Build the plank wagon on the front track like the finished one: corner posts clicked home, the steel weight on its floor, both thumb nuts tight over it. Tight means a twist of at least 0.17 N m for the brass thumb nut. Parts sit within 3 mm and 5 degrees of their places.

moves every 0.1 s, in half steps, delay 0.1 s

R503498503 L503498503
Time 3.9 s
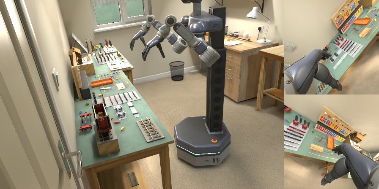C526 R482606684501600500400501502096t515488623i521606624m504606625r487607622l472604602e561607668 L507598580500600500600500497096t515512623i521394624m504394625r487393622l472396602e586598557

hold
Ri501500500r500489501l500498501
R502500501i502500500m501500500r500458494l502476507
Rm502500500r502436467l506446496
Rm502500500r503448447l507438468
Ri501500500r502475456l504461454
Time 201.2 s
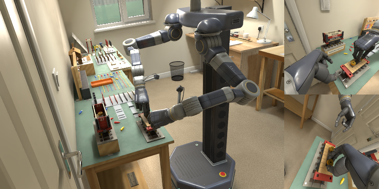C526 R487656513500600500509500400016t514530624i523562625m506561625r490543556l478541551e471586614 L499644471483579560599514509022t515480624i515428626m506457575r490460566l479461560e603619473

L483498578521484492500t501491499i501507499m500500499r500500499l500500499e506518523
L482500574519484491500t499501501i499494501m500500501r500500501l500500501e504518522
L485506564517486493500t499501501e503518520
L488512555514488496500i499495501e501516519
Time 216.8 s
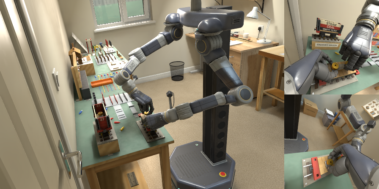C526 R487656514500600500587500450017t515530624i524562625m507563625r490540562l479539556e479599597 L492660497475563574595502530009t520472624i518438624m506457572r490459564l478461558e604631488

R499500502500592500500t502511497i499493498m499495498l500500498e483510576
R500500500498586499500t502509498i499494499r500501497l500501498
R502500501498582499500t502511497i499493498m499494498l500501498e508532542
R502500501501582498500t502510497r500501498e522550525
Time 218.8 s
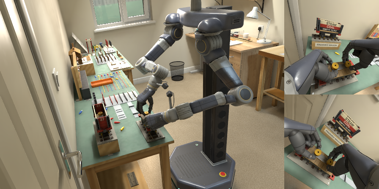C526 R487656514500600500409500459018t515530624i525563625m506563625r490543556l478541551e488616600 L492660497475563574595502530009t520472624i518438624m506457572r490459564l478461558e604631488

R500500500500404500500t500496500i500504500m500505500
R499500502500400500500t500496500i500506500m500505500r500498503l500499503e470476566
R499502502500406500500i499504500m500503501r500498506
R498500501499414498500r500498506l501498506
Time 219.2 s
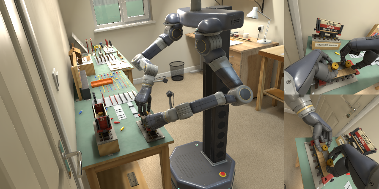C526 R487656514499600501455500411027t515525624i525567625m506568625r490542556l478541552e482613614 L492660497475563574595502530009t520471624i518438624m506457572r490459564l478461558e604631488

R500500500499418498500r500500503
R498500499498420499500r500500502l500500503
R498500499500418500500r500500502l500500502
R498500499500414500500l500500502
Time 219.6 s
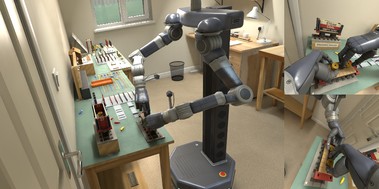C526 R487656514500600500516500401030t515524624i524569625m506569626r490540562l479539557e478607617 L492660497475563574595502530009t520472624i518438624m506457572r490459564l478461558e604631488

R500500500501410498500r500500502
R500500500500406500500r500500502
R501500498498404499500e515464407
R501500498498422499500
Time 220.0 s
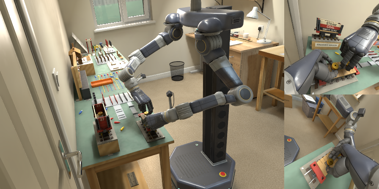C526 R487656514500600501574500433030t515524624i524569625m506569626r490540565l478539559e479603604 L492660497475563574595502530009t520472624i518438624m506457572r490459564l478461558e604631488

R500498500500448500500
R499500502502472501500
hold
hold
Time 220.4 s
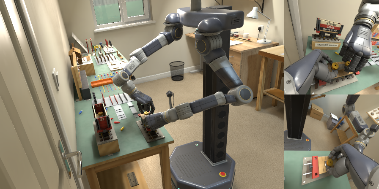C526 R487656514501600500595500470030t515524624i524569625m506569626r490540565l478539559e483598590 L492660497475563574595502530009t520472624i518438624m506457572r490459564l478461558e604631488

hold
Rt500505500i500495500m501495500
hold
Rt500505500i500495500m500494500
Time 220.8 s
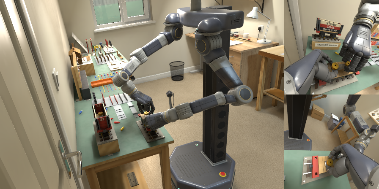C526 R487656514500600500595500470025t515526624i524567626m506567626r490540565l478539559e483598589 L492660497475563574595502530009t520472624i518438624m506457572r490459564l478461558e604631488

Rt500504500i500495500m500494500
Rt500499500i500495500m500497500
Ri500494500m500500499
Rt500505499i499498499m500496498
Rt501511497i499496498m499494497r500500498l501500498
Rt501512497i499496498m500493498r500500497
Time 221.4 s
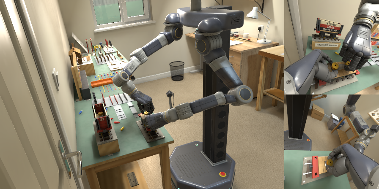C526 R487656514500600500595500470018t515528624i524561626m507563625r490540565l478539559e483598589 L492660497475563574595502530009t520472624i518438624m506457572r490459564l478461558e604631488

Ri499495498l501500497
R499500502498514499500t500509498r500500497
R499500502500552500500r500500497l500500498
R499500502500582500500l500500498e474532593
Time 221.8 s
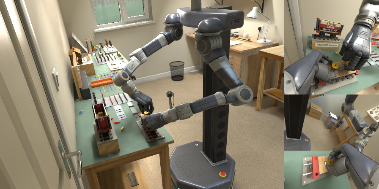C526 R487656514500600500592500461017t515530624i524561625m507562626r490540562l479539556e482598591 L492660497475563574595502530009t520472624i518438624m506457572r490459564l478461558e604631488

R499500502500592500500t502511497m499493497r500500497l500500498
R499500502500594500500t502512497i499494498m499492497l500501498
R499502502500594500500t503513496i499493498m499491496r500501497l500501498
R501502502498590499500l500501498e514544550
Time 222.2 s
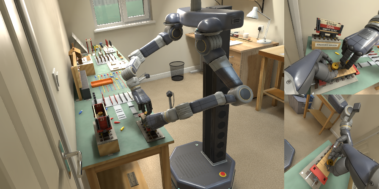C526 R487656514500600501546501411016t514530624i524561625m506562626r491540559l479540553e478605610 L492660497475563574595502530009t520472624i518438624m506457572r490459564l478461558e604631488

R499500502498588499500l500501498e527554529
R499500502500588500500r499501499
R500500500502590501500
R500500500501594502500
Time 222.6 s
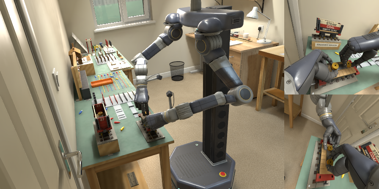C526 R487656514501600500481500402016t515531624i524562625m506562625r490541557l478541551e482614617 L492660497475563574595502530009t520472624i518438624m506457572r490459564l478461558e604631488

R500500500501596502500t501512497r500501499
R500500500500596500500
R500500500500596500500e529508425
R499500502501590502500
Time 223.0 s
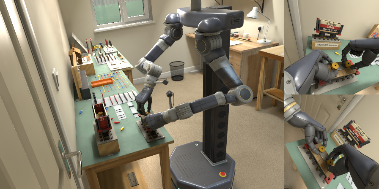C526 R487656514501600499422500438016t515530624i524561625m506562625r490542556l478541551e489620608 L492660497475563574595502530009t520472624i518438624m506457572r490459564l478461558e604631488

R499500502501556502500
Rt502511497i498494498m500493497r500501500l500501500
R499498502502502501500t501509498i499495499m500494498
hold
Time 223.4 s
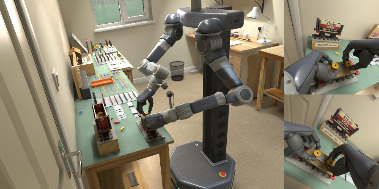C526 R487656514500600499405500468016t515530624i524561625m506562625r490543556l478542551e493620598 L492660497475563574595502530009t520472624i518438624m506457572r490459564l478461558e604631488

Rt501507499i499496499m500496499
R499500502500488500500t500502499i499499499m500498499
R499500502500472500500t500499500i500501500m500501500
R499500502500442500500t500498500i500502500m500502500e479498550
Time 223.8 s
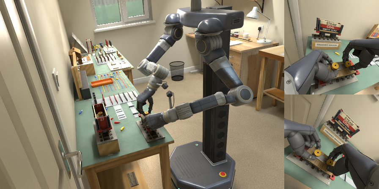C526 R487656514500600500408500461018t516529624i524562625m506562626r490543556l478542551e492620599 L492660497475563574595502530009t520472624i518438624m506457572r490459564l478461558e604631488

R500500500500414500500t499497500i500503500m500503500
R499500502500402500500t499496500i500504500m500504500e468488572
R499500502500402500500t500495500i500505500m500505500r500498503l500500502
R500500500500406500500t500498500r500499503l501498505
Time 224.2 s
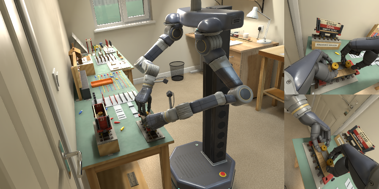C526 R487656514499600500448500414025t515526624i524566626m506566626r490543556l478542551e487618611 L492660497475563574595502530009t520471624i518438624m506457572r490459564l478461558e604631488

R498500499499410498500r500498507l501496505
R498500499499414498500r500500504l501498505
R498500499498414499500r500500502l500500503
R500500500500412500500r500500502l500500502
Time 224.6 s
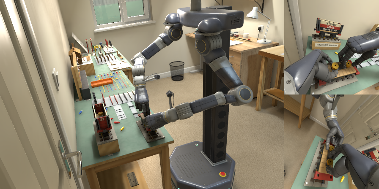C526 R487656514500600500513500401029t515524624i524569626m506569626r490541562l479539557e481612617 L492660497475563574595502530009t520472624i518438624m506457572r490459564l478461558e604631488

R498500499500408500500l500500502
R501500498500404500500
R501500498500402500500r500500502e505458412
R500498500498410499500
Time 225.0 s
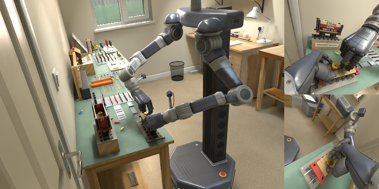C526 R487656514500600500574501433029t515524624i524569626m506569626r490541564l478539559e480607606 L492660497475563574595502530009t520472624i518438624m506457572r490459564l478461558e604631488

R498498499498434499500
R500502500500460500500r500499501
R499502502
R499500502500496500500
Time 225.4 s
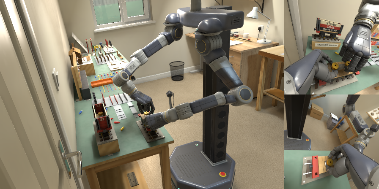C526 R487656514500600500595500470029t515524624i524569626m506569626r490540566l478539560e483600590 L492660497475563574595502530009t520472624i518438624m506457572r490459564l478461558e604631488

hold
hold
Rt500506500i500494500m500494500
hold
Ri500494500m501494500
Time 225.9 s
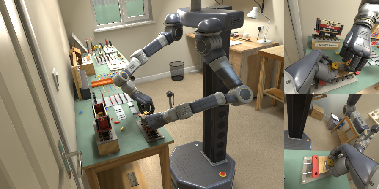C526 R487656514500600500596500471024t515527625i524566626m506566626r490540566l479539560e484600590 L492660497475563574595502530009t520472624i518438624m506457572r490459564l478461558e604631488

Rt500505500i499494500m501494500
Rt500499500i499494500m500499500
Rt500502499i499498499m500497498
Rt501509497i499497498m499495497r500501499l500500499
Rt501513497i499496498m500494498r500500497l501500497
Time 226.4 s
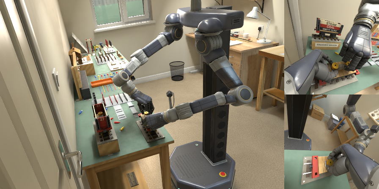C526 R487656514500600500596500471019t515528625i524561626m506563626r490540566l479539560e484600590 L492660497475563574595502530009t520472624i518438624m506457572r490459564l478461558e604631488

R498500501500514500500t501511497
R498500501500552500500i499495499m500494498r500500497e480522559
R499500502500582500500i499494498r500500497l501500498
R499500504500594500500t501510497m499493497r500500497l500500498
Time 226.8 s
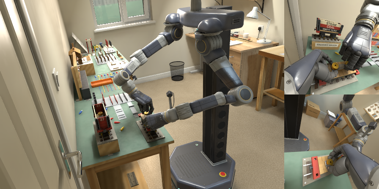C526 R487656514500600500589500454017t515530624i524562626m507563626r490540563l479539557e482602595 L492660497475563574595502530009t520472624i518438624m506457572r490459564l478461558e604631488

R499500502500594500500t501512497i499493498r500500497l500500498e492532583
R499500502500592500500t501513496m500492496r500500497l500500498
R499500502498590499500i499492498l500501498e512536550
R500500500498588499500m500492497r500501497l500501498
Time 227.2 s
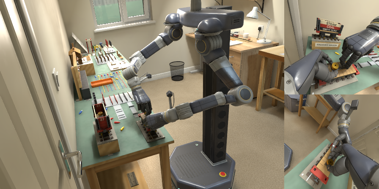C526 R487656514500600500539501408016t514531624i524562626m506562626r491540560l479540554e480609613 L492660497475563574595502530009t520472624i518438624m506457572r490459564l478461558e604631488

R500500500500588500500t502513497l500501498
R500500500500592500500
R500500500500594500500t503513497r499501499l500501499
R498500499500596500500
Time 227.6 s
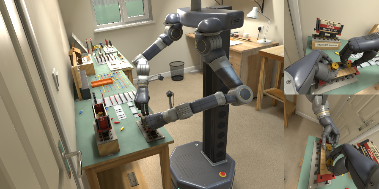C526 R487656514500600500473500404016t514531624i525561626m506563626r491541557l479541552e484616616 L492660497475563574595502530009t520472624i518438624m506457572r490459564l478461558e604631488

R498500499500596500500
R498500499502596501500t503513496r500502499
R500500500502590501500e527496423
R499500502500556500500
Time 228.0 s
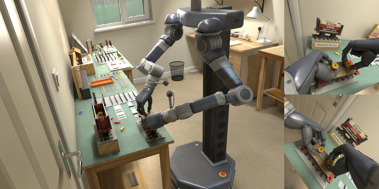C526 R487656514500600500416500445016t515531624i525561626m506562625r490542556l478542551e491621604 L492660497475563574595502530009t520472624i518438624m506457572r490459564l478461558e604631488

hold
R499500502502502501500
hold
R500500500500500500500
